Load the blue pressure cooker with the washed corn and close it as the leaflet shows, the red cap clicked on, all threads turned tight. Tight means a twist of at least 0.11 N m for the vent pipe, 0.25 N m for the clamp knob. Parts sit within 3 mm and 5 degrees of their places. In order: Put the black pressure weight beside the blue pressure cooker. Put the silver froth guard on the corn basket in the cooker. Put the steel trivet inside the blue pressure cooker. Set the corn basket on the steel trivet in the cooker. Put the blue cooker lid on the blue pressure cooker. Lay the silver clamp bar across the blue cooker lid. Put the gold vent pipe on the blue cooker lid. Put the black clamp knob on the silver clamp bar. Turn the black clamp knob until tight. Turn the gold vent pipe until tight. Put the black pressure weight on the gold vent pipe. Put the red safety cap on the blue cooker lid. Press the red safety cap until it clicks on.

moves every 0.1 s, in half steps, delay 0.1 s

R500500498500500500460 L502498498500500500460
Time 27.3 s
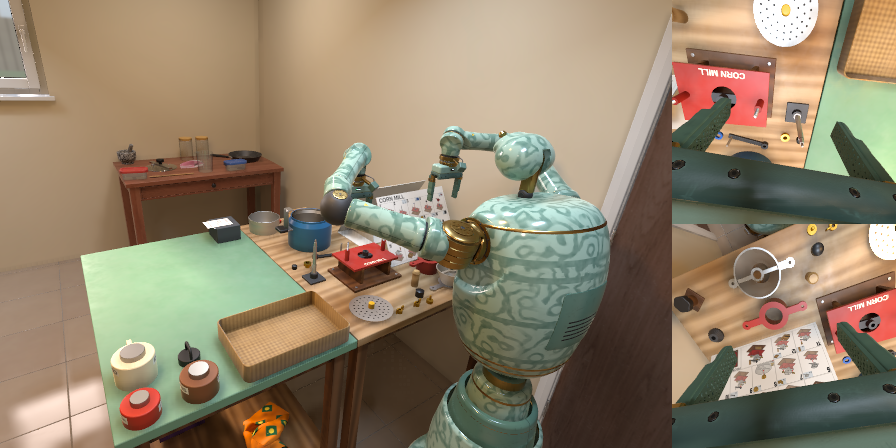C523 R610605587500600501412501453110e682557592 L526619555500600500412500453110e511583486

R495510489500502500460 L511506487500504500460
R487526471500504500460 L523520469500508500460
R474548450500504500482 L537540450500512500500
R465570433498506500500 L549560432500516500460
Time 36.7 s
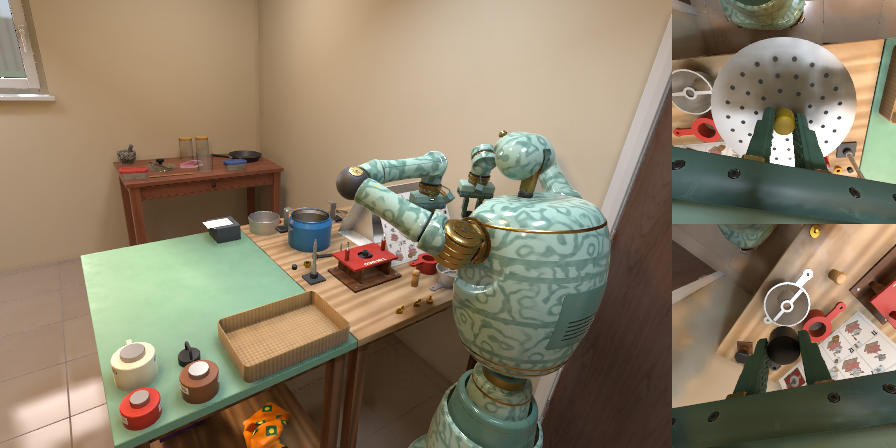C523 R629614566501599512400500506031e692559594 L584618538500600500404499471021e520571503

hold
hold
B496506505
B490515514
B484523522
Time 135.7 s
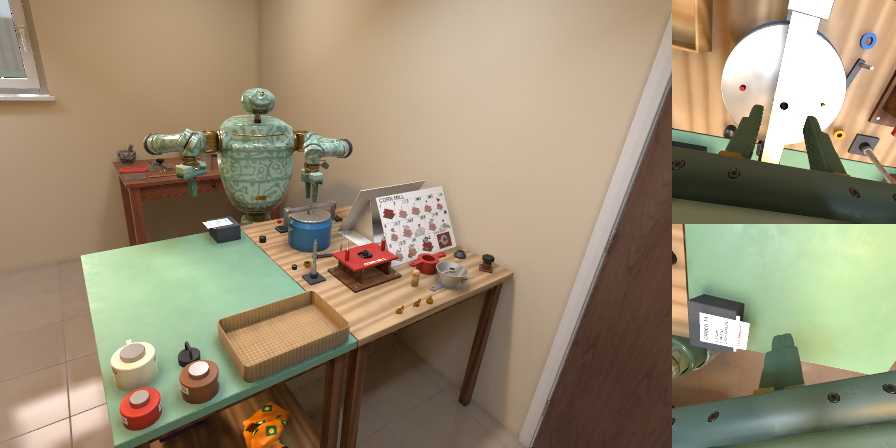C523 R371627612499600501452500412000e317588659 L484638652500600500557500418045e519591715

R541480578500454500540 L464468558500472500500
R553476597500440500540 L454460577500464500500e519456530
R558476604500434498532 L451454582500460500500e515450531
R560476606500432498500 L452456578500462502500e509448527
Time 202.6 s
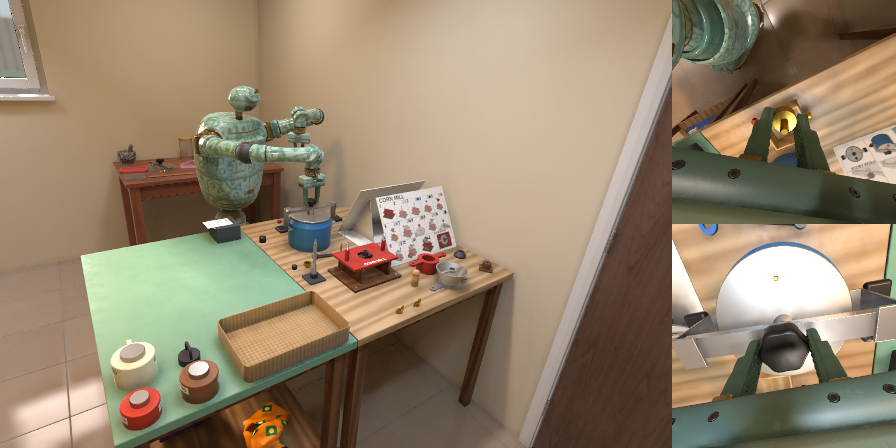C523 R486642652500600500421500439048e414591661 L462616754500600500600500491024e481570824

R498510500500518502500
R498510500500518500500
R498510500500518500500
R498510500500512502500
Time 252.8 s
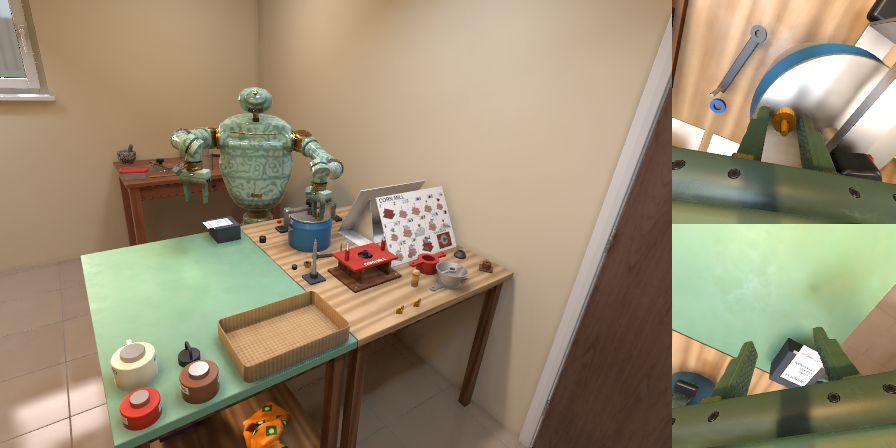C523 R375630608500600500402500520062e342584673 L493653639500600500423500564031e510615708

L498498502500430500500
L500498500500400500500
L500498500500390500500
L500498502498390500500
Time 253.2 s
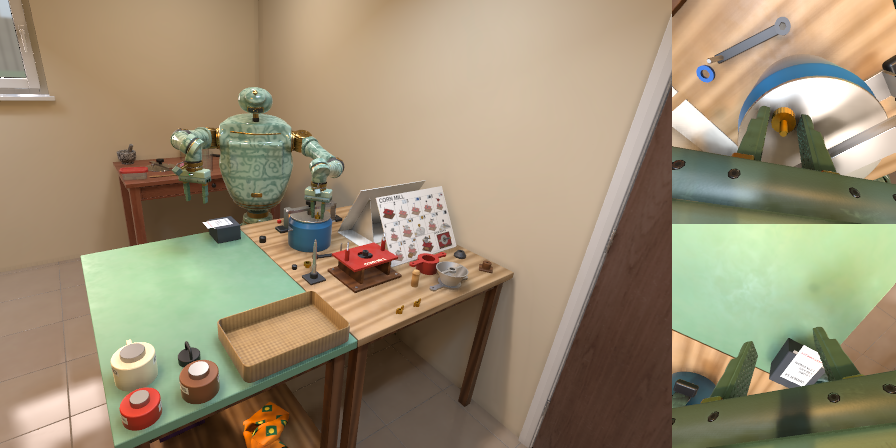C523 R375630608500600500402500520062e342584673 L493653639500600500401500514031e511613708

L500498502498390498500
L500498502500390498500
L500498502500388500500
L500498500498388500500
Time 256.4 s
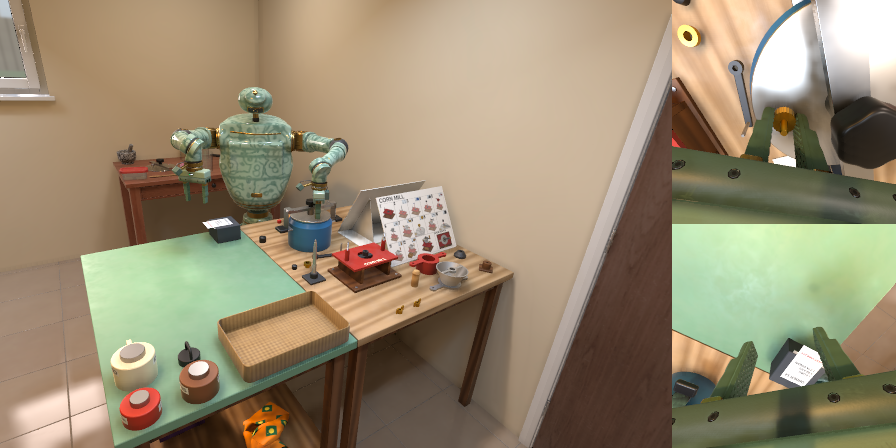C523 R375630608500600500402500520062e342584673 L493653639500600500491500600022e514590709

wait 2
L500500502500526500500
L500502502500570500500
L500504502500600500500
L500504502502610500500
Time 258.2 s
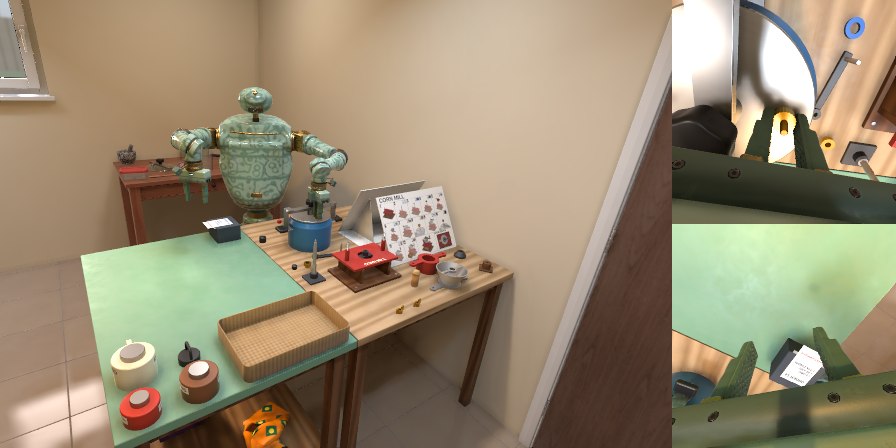C523 R375630608500600500402500520062e342584673 L493653639500600500544500410022e514603709

L500504502502612500500
L500504502502612500500
L500504502502612500500
L500504502502612500500
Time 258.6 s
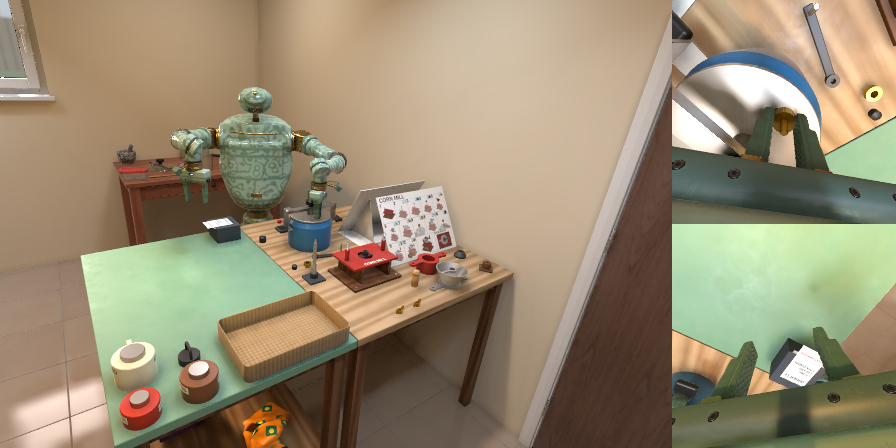C523 R375630608500600500402500520062e342584673 L493653639500600500463500407022e513607709

L500504502502612500500
L500504502502610500500
L500504502502610500500
L500504502502612500500
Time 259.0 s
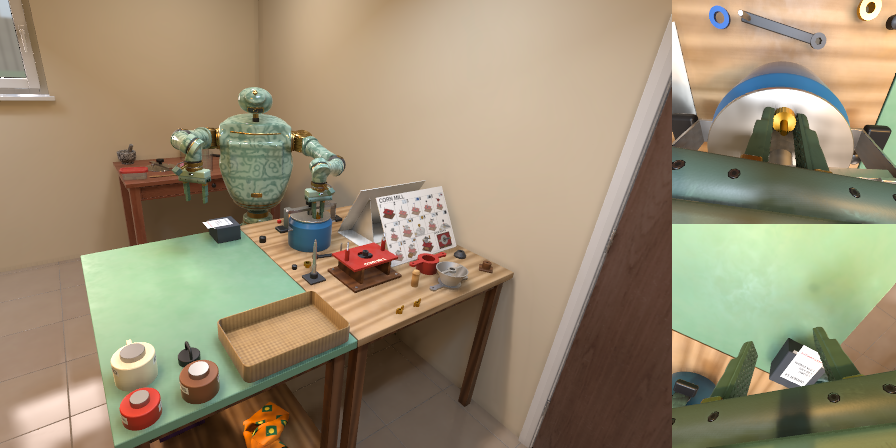C523 R375630608500600500402500520062e342584673 L493653639500600500406500466022e512611709

L500504502502612500500
L500502502502612500500
L500500502502586500500
L500500502502540500500
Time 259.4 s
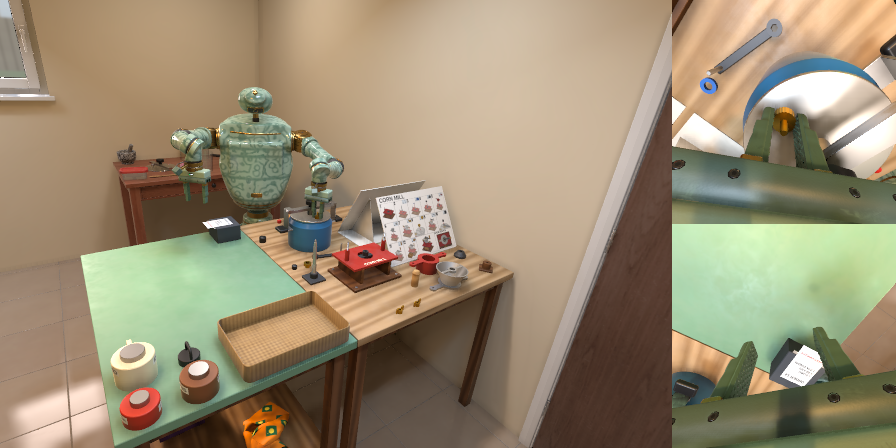C523 R375630608500600500402500520062e342584673 L493653639500600500408500538022e510615708

L500500502500510500500
L500500502500502500500
hold
hold
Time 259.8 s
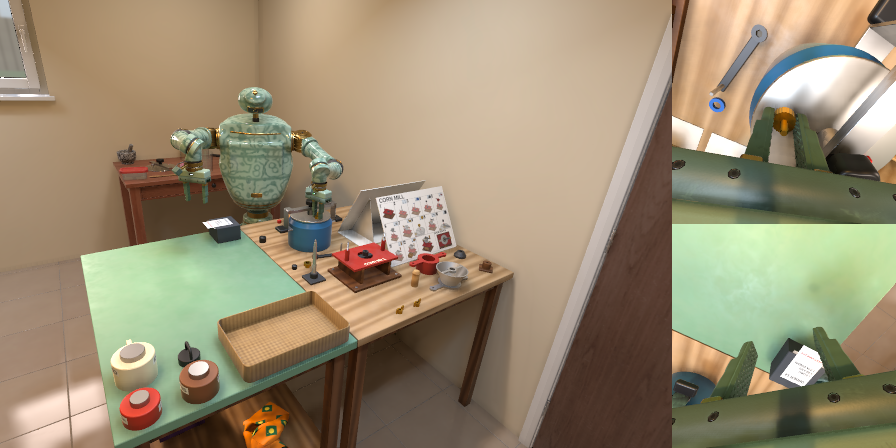C523 R375630608500600500402500520062e342584673 L493653639500600500422500563022e510615708

L500500502500500500510
L500500502500500500509
hold
hold
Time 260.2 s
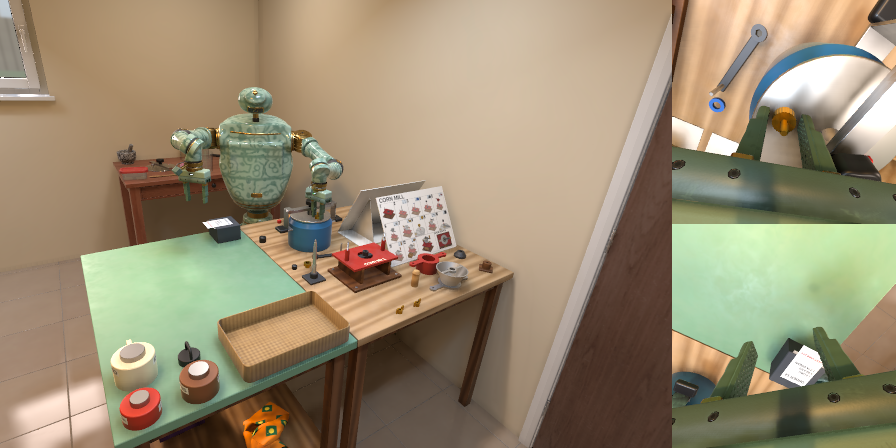C523 R375630608500600500402500520062e342584673 L493654640500600500423500563031e510616708

L498498500500474500500
L498500500500430500500
L500500502500400500500
L500498502498390500500
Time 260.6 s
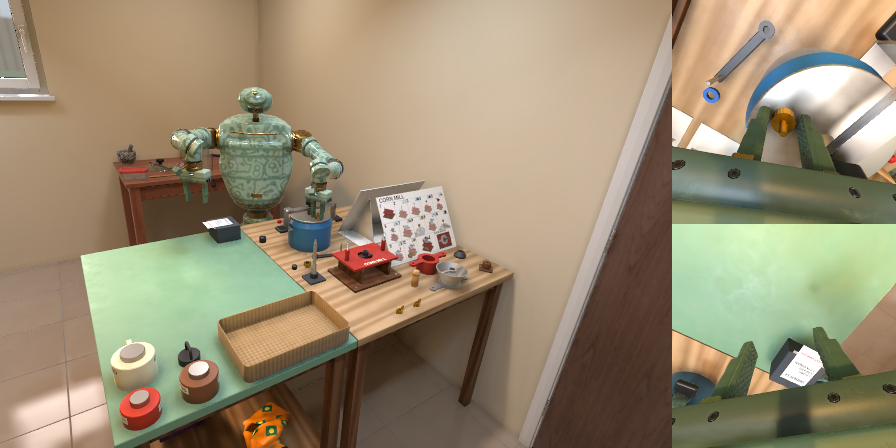C523 R375630608500600500402500520062e342584673 L493654639500600500409500542031e510614708

L500498502498390498500
L500498502500390500500
L500498500500390500500
L500498500500388500500
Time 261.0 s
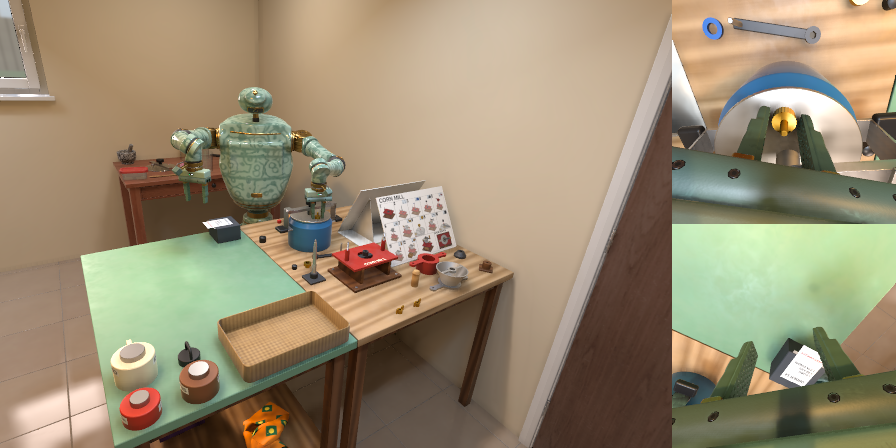C523 R375630608500600500402500520062e342584673 L493654640500600500408500461031e512611709

L500498502498388500500
L500498502498390500500
L500498502500390500500
L500500502500390500500
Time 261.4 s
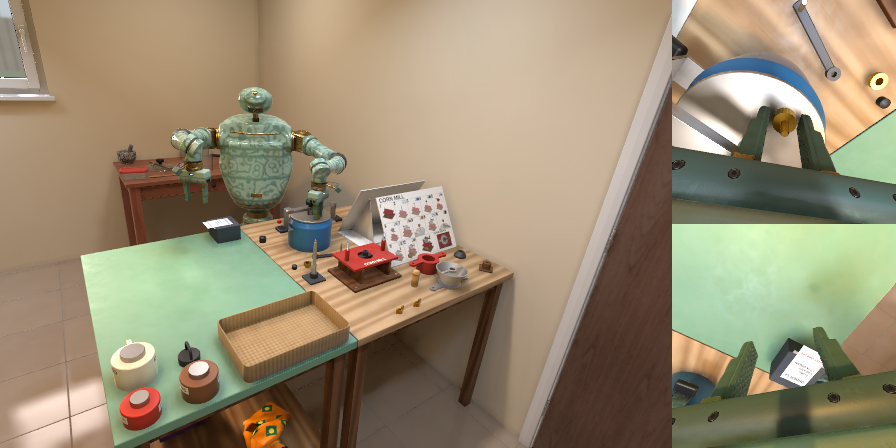C523 R375630608500600500402500520062e342584673 L493654639500600500469499405031e514607709

L498498500500390500500
L498498500500390500500e502476500
L500498500500390500500
L500498502500390500500
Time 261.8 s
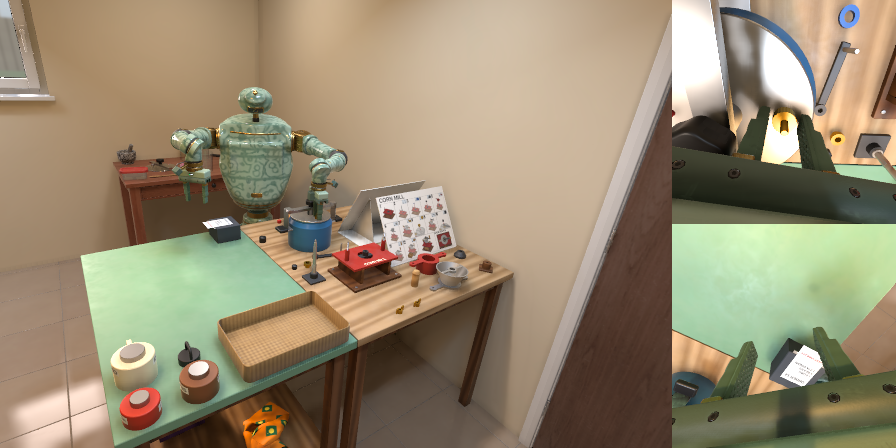C523 R375630608500600500402500520062e342584673 L493654639500600500550500414031e514603709

L500500502500390500500
L500498502498390500500
L500498502498388500500
L500498502500388500500
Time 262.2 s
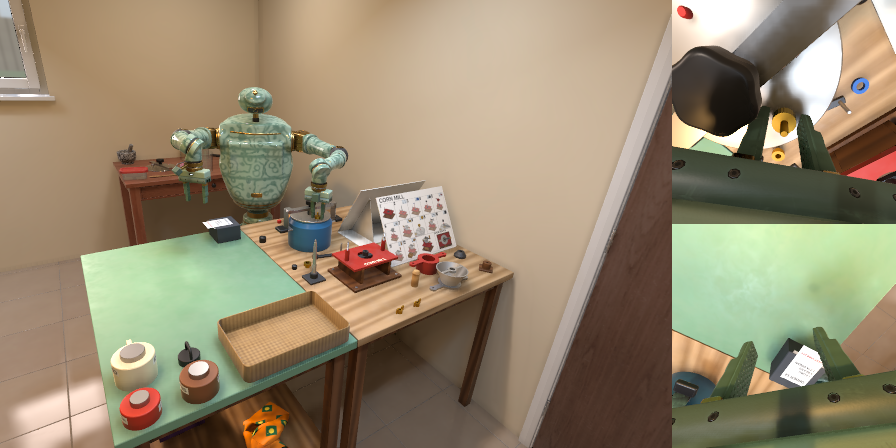C523 R375630608500600500402500520062e342584673 L493654639500600500598500480031e515599709

L500498500500390500500
L498498500500390500500
L498498502500390500500
L500498502500390500500e498474500
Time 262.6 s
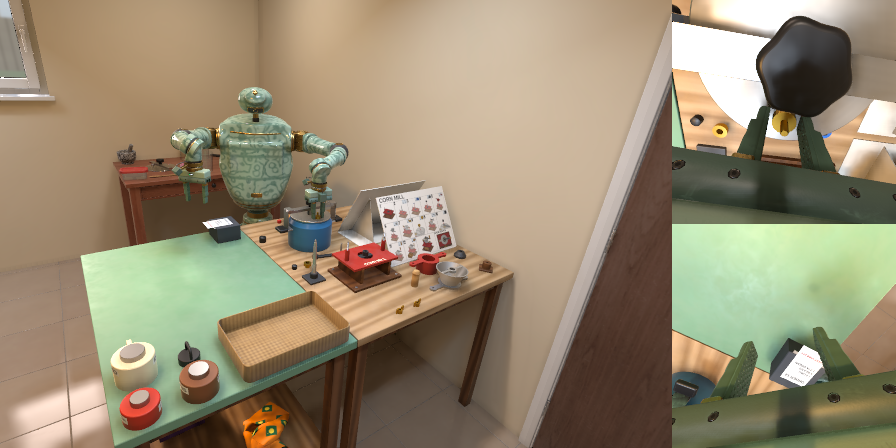C523 R375630608500600500402500520062e342584673 L493654639500600500586500552031e514595709

L500498502498390500500
L500498500498390500500
L500498500500414500500
L498498502500460500500
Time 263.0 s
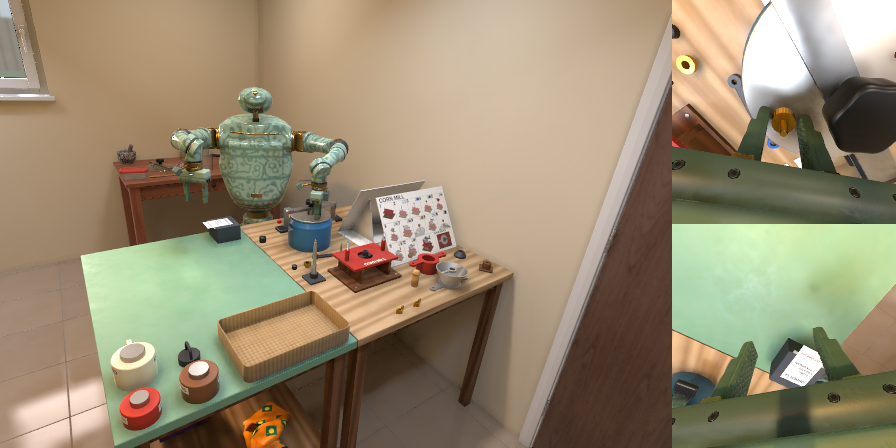C523 R375630608500600500402500520062e342584672 L493654640500600500518500598031e514590709

L498500502
L500500502500500500500
hold
L500498500500500500469
hold
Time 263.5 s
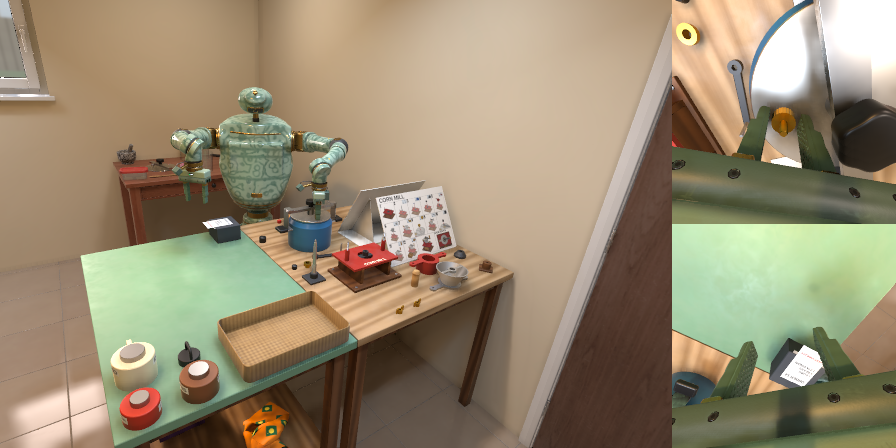C523 R375630608500600500402500520062e342584673 L493654640500600500490500599031e514589709

hold
hold
L500500502500524500500
L500502502500568500500
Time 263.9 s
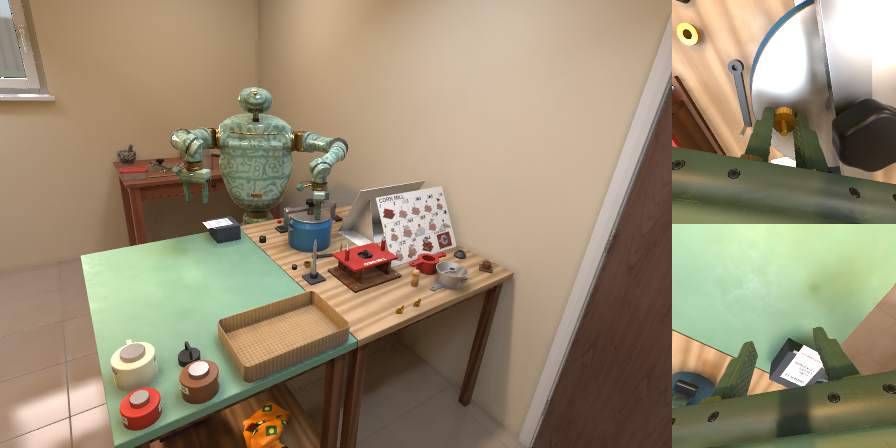C523 R375630608500600500402500520062e342584673 L493654639500600500490500599022e514589709

L500502502500598500500
L500502502500604500500
L500502502500606500500
L500504502500608500500
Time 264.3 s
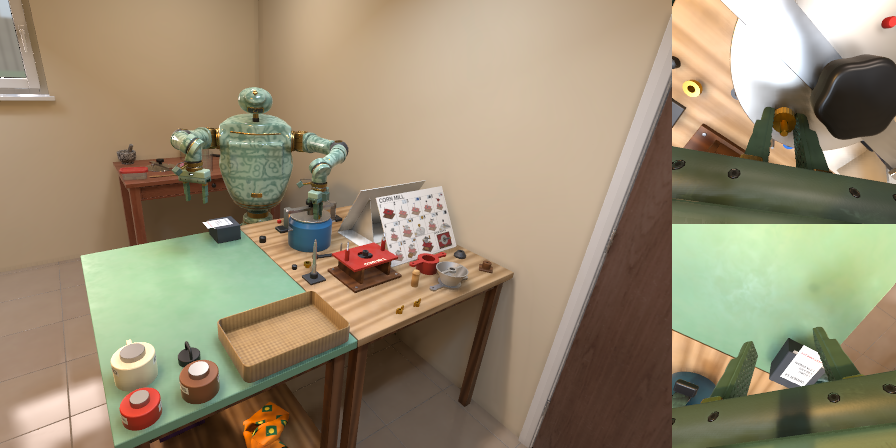C523 R375630608500600500402500520062e342584673 L493654639500600500551500586022e514593709

L500504502502606500500
L500504502502606500500
L500504502500606500500
L500504502500606500500e500512500
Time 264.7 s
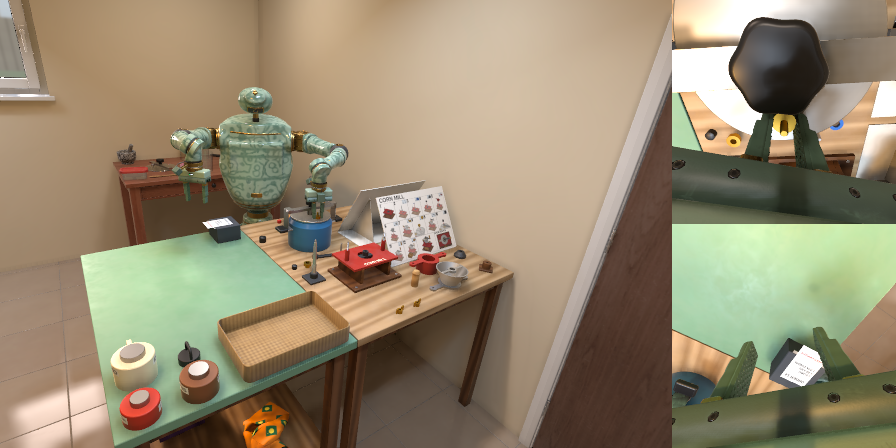C523 R375630608500600500402500520062e342584672 L493654639500600500595500532022e515597709

L500504502502608500500
L500504502502608500500
L500504502502606500500
L500504502502606500500
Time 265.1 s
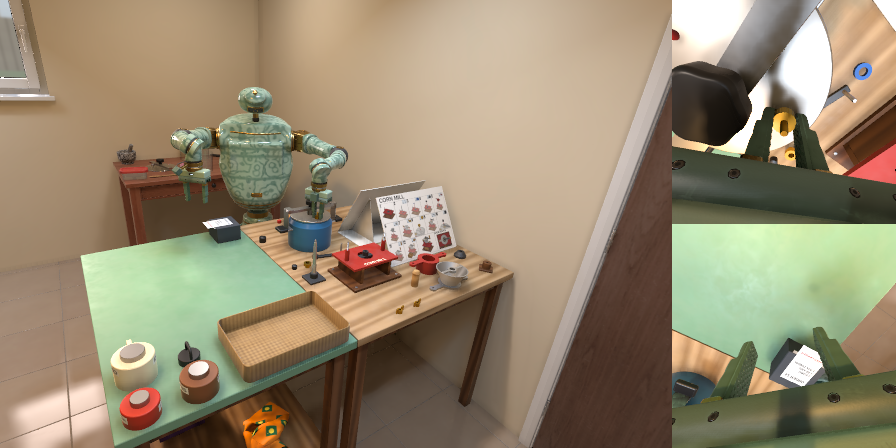C523 R375630608500600500402500520062e342584673 L493654639500600500583500445022e514600709

L500504502502606500500
L500504502500606500500
L500504502500608500500
L500504502502608500500
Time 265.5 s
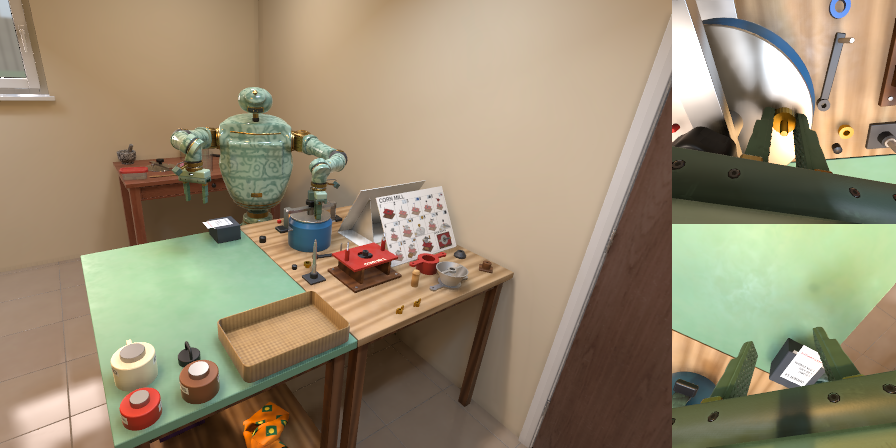C523 R375630608500600500402500520062e342584673 L493654639500600500528500404022e514604709

L500504502502606500500
L500504502502606500500
L500506502502608500500
L500508502502608500500
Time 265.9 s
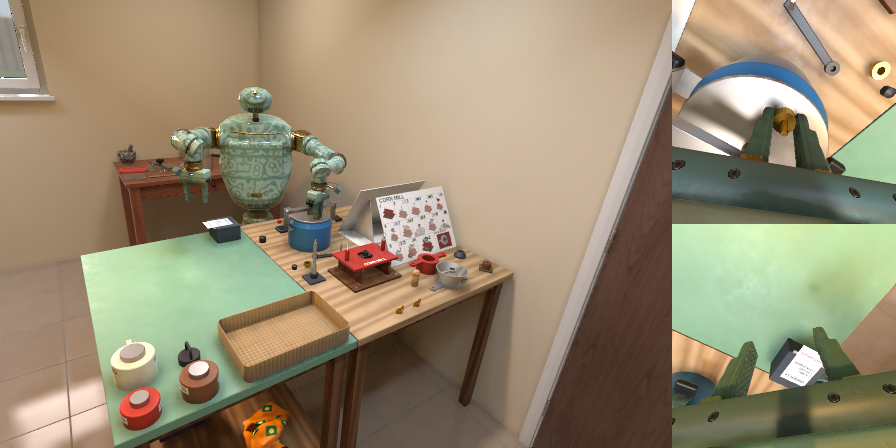C523 R375630608500600500402500520062e342584673 L493654639500600500441500419022e513608709

L500510502502606500500
L500510502502606500500
L500510502502582500500
L500510502502540500500
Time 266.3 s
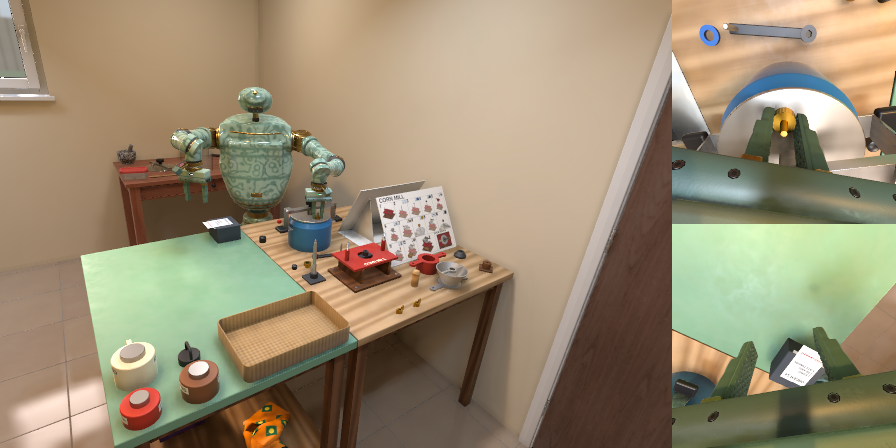C523 R375630608500600500402500520062e342584673 L493654639500600499401500487022e512612709

hold
hold
L500510502502508500500
L500510502502516500500
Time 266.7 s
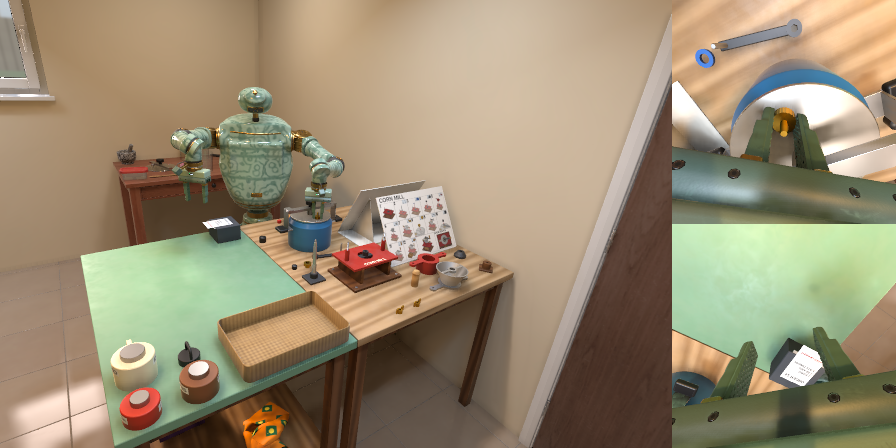C523 R375630608500600500402500520062e342584673 L493654639500600500400500505022e511612709

L500510502500518500500
L500510502500516500500
L500510502502510500500
hold
